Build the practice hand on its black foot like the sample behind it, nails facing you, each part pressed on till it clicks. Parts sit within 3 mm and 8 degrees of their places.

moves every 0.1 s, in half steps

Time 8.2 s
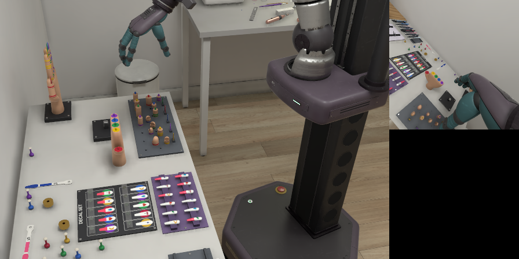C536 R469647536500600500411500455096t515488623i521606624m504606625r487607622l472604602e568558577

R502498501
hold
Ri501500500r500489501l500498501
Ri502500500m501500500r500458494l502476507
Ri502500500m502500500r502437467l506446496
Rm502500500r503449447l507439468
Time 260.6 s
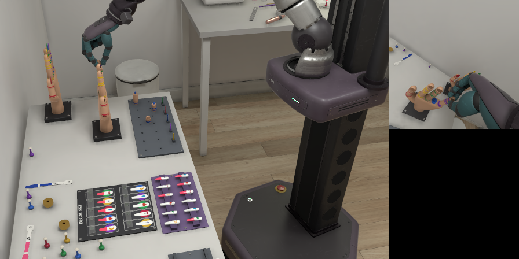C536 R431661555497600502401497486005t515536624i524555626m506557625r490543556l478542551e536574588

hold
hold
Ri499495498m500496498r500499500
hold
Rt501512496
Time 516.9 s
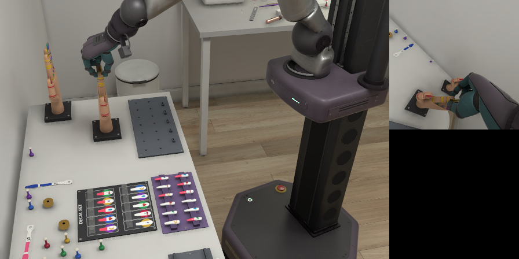C536 R435661538498594534400500492002t515534624i516559625m506544570r490540562l479539556e540569541

Rm500500497
Rm500500497r500500497l500500498
Rt502517494i503483493m500500497r500500497l500500498
Rm500500497l500500498
Rm500500497r499501497l500501498
R502498501500494500500m500500497l500501498
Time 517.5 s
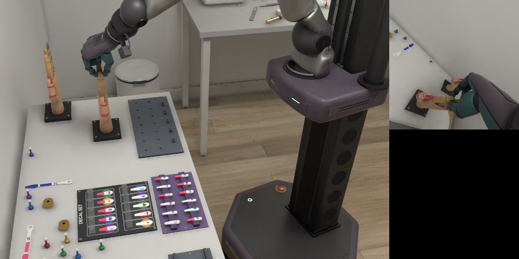C536 R435661538498594534400500492002t515534624i516558625m506544566r490540558l479540553e540569541

R502498501500486500500
R502498504499478502500i503483494m500501498r500501499l500501499
R502498504499472502500
R502498504500474500500
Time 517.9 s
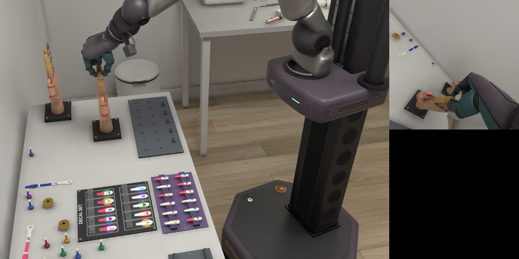C536 R435661538494594533402500481003t515534624i516558626m506545563r490541557l478541551e541568545

R500500503500478500500r500502499l500501499
R502500501500486500500
hold
hold
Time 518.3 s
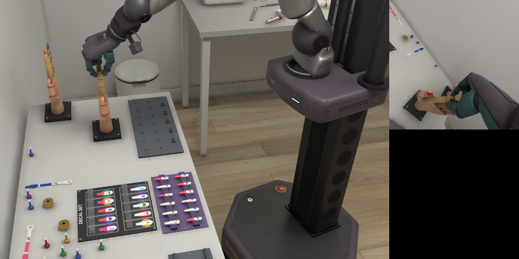C536 R435661538490594533404500471003t515534624i516559626m506545563r490543556l478542551e540567549

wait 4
Rt501508498i502491497
Rt500501500i500499500
Rt500498500i500502500
Rt500496500i499504500
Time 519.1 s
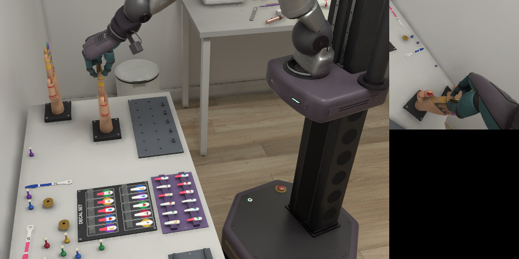C536 R435661538490594533404500471005t515533625i516560626m506545563r490543556l478542551e541567549

Rt500495499i499506499m500500502r500499502l500499501
Rt500495500m500498506r500496504l501497503
Rt500498500i500503500m500499504r500499505l500499504
Rm500499507r500499503l500499503
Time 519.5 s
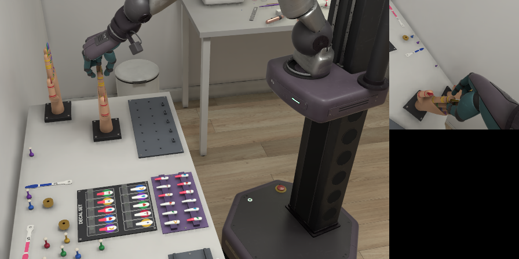C536 R435661538490594533404500471012t515528624i515566625m506544567r490540559l478540553e540567549

Rt500501500i500499500m500500505r500501505l501499506
Rm500500505
hold
Rm500500502r500500502
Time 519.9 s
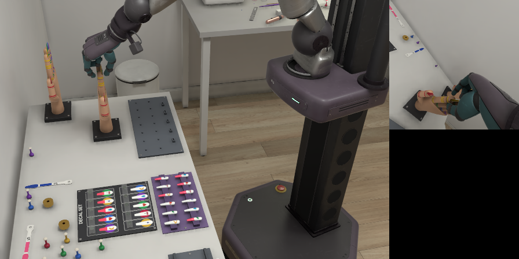C536 R435661538490594533404500471011t515529624i515565625m507544574r490541565l479539559e540567549

hold
Rr500499501
Rr500499501
R502494501
R502488501
R502478501
R502472501
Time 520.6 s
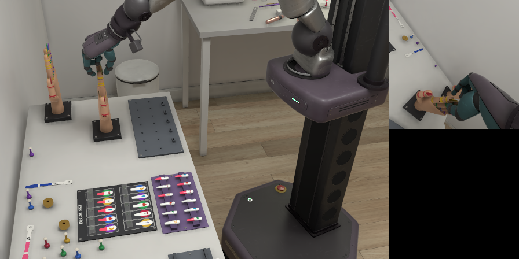C536 R435659538490594533404500471011t515529624i515565625m507543574r490540566l479539559e541567549

R502468501
R503468502
R500472503
R500480503
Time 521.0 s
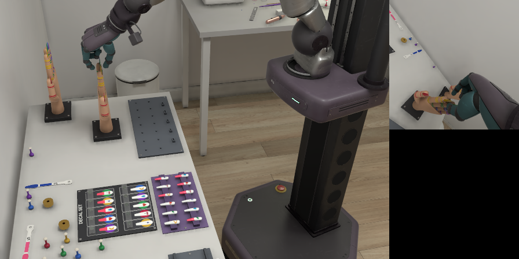C536 R435654538490594533404500471011t515529624i515565625m507543574r490540566l479539559e543566550

R502488501
hold
hold
hold
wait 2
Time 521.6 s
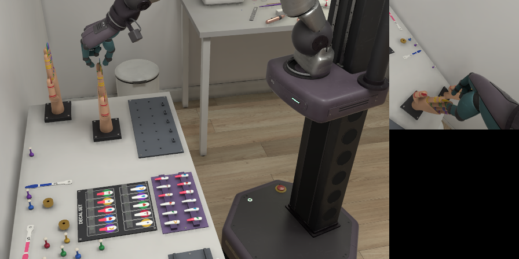C536 R435653538490594533404500471011t515529624i515565625m507543574r490540566l479539559e543565551

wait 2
R502504501
R503510500500502500500
R503520500
R501528498
